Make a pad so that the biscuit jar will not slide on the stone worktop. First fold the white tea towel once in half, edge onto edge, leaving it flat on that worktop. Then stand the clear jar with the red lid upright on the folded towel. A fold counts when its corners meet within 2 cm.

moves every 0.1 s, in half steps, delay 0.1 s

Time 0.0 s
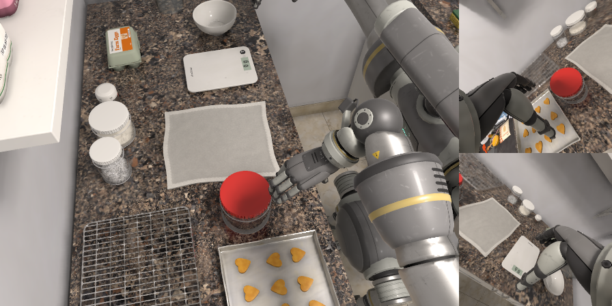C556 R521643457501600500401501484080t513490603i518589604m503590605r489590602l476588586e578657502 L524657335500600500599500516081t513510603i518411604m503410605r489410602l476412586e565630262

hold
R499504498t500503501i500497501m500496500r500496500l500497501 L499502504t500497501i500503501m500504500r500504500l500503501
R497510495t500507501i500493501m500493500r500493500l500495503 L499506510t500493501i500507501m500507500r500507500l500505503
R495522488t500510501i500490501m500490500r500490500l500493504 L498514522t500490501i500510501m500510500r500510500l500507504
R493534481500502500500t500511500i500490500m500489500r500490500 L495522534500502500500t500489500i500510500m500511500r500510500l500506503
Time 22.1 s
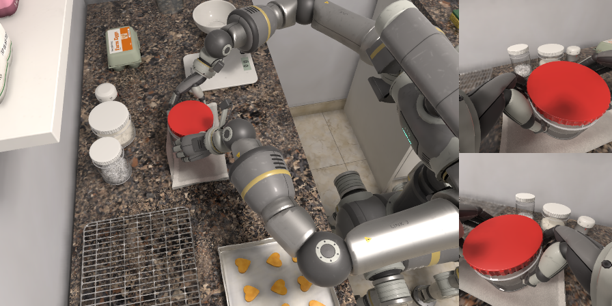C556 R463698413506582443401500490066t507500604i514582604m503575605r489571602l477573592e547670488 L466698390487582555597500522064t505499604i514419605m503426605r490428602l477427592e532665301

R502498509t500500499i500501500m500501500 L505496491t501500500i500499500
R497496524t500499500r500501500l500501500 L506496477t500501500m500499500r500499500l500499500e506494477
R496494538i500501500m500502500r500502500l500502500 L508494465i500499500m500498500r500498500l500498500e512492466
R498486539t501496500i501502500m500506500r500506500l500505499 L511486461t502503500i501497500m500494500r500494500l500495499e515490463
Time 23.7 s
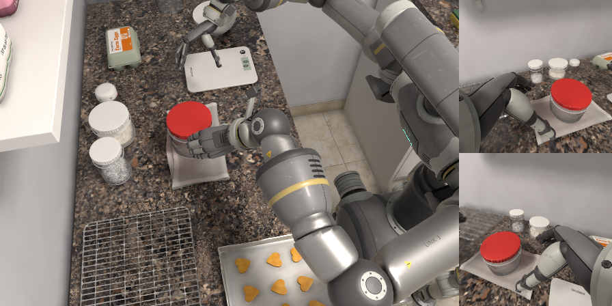C556 R471672432506582443401500489080t512489603i517589604m503589605r489590603l477588586e558662495 L480672375487582556597500522081t513511603i517411604m503411605r489410602l477415587e540650283

hold
hold
hold
hold
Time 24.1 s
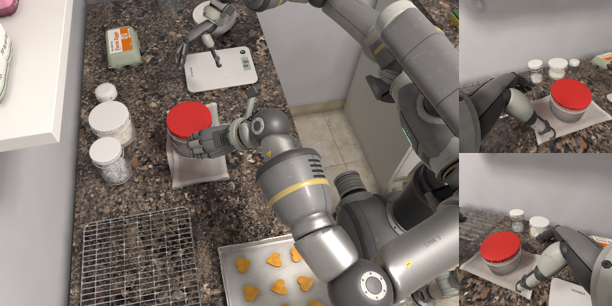C556 R471672432506582443401499489080t512489603i517589604m503589605r489590603l477588586e558662495 L480672375487582556598500522081t513511603i517411604m503411605r489410602l477415587e540650283

hold
hold
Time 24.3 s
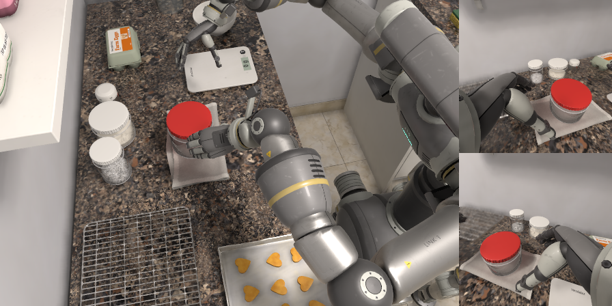C556 R471672432506582443401500489080t512489603i517589604m503589605r489590603l477588586e558662495 L480672375487582556598500522081t513511603i517411604m503411605r489410602l477415587e540650283

hold
hold
hold
hold
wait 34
done
